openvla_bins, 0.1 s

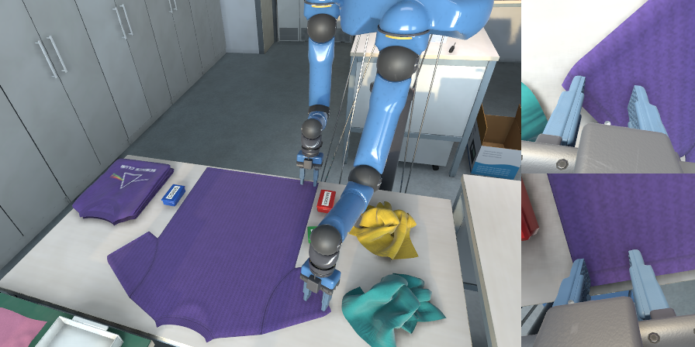R 191 31 1356, 2 88 48, -95 -14 29, 41. L 157 355 960, -2 86 52, -81 -32 50, 46. Base. Camera 1713, -8 -77 -63

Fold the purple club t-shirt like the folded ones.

128 129 128 128 128 128 112 128 128 128 128 128 128 124 128 128 128
